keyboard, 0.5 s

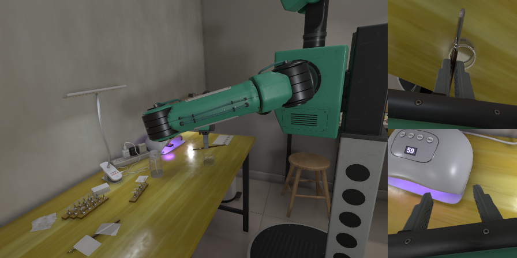R -72 340 1326, -71 71 4, 5 0 100, 60. L 32 376 953, -1 100 -3, 16 3 99, 7. Base. Camera 1234, -2 29 96, 100 7 0

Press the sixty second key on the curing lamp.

R> d94 f6 w55 q20 L> a16 f27 w105 q14 j6 x7
